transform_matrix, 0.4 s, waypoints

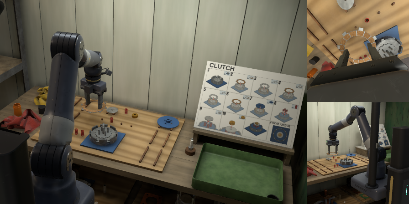R 556 91 124, 2 0 -100, -22 -98 -1, 59. Base. Camera -720 -532 938, 84 23 -49, 29 -95 6
matrix: 0.976 -0.217 0.023 0.556 -0.217 -0.976 0.004 0.091 0.022 -0.009 -1.000 0.124; gripper: 0.059
base: 0.000 0.000 0.000

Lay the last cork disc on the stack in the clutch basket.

matrix: 0.948 -0.317 0.018 0.485 -0.317 -0.948 0.003 0.025 0.016 -0.008 -1.000 0.132; gripper: 0.063
